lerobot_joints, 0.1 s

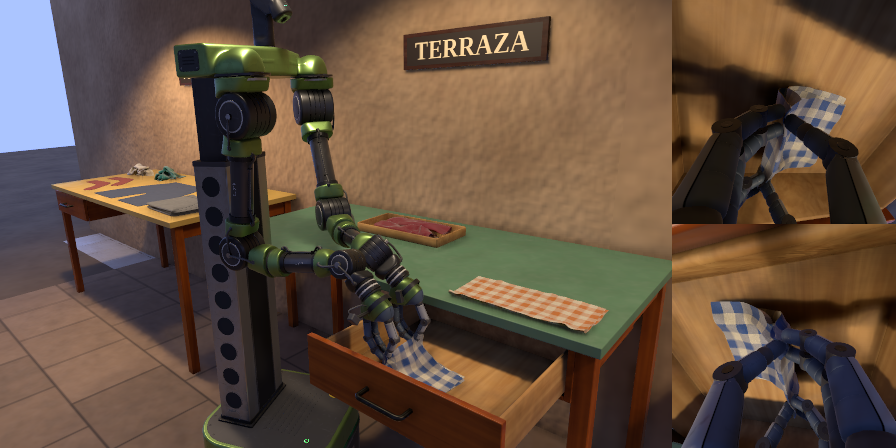R joints 11 -14 112 -14 -48 -159, 471 -317 731, 20 -5 -98, -88 44 -20, 0, tips 0 -6 145, 12 6 145, -12 6 147. L joints -51 22 70 -37 -52 -128, 517 -213 731, 19 -8 -98, 96 -21 20, 0, tips 0 8 145, 12 -7 146, -12 -7 146. Torso joints 557. Base. Camera 761 -1368 1355, -35 90 -26, 94 35 -4
{"right_j1.pos": 10.7, "right_j2.pos": -14.3, "right_j3.pos": 112.3, "right_j4.pos": -14.1, "right_j5.pos": -48.0, "right_j6.pos": -158.8, "right_grip.pos": 0, "right_thumb_x.pos": 0.0, "right_thumb_y.pos": -6.2, "right_thumb_z.pos": 144.9, "right_index_x.pos": 11.5, "right_index_y.pos": 6.0, "right_index_z.pos": 145.1, "right_middle_x.pos": -11.5, "right_middle_y.pos": 6.4, "right_middle_z.pos": 147.1, "left_j1.pos": -51.0, "left_j2.pos": 21.7, "left_j3.pos": 69.9, "left_j4.pos": -36.6, "left_j5.pos": -52.3, "left_j6.pos": -128.2, "left_grip.pos": 0, "left_thumb_x.pos": 0.0, "left_thumb_y.pos": 8.5, "left_thumb_z.pos": 144.8, "left_index_x.pos": 11.5, "left_index_y.pos": -7.2, "left_index_z.pos": 145.7, "left_middle_x.pos": -11.5, "left_middle_y.pos": -7.0, "left_middle_z.pos": 146.4, "t1.pos": 557.2, "forward.pos": 0.0, "left.pos": 0.0, "turn_left.pos": 0.0}

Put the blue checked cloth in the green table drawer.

{"right_j1.pos": 10.2, "right_j2.pos": -16.9, "right_j3.pos": 111.6, "right_j4.pos": -14.3, "right_j5.pos": -47.1, "right_j6.pos": -157.7, "right_grip.pos": 0, "right_thumb_x.pos": 0.0, "right_thumb_y.pos": 12.6, "right_thumb_z.pos": 134.4, "right_index_x.pos": 11.5, "right_index_y.pos": -5.6, "right_index_z.pos": 139.6, "right_middle_x.pos": -11.5, "right_middle_y.pos": -11.0, "right_middle_z.pos": 138.5, "left_j1.pos": -51.7, "left_j2.pos": 19.1, "left_j3.pos": 70.8, "left_j4.pos": -35.8, "left_j5.pos": -52.9, "left_j6.pos": -127.5, "left_grip.pos": 0, "left_thumb_x.pos": 0.0, "left_thumb_y.pos": -10.0, "left_thumb_z.pos": 135.1, "left_index_x.pos": 11.5, "left_index_y.pos": 5.9, "left_index_z.pos": 139.5, "left_middle_x.pos": -11.5, "left_middle_y.pos": 8.2, "left_middle_z.pos": 139.4, "t1.pos": 557.2, "forward.pos": 0.0, "left.pos": 0.0, "turn_left.pos": 0.0}
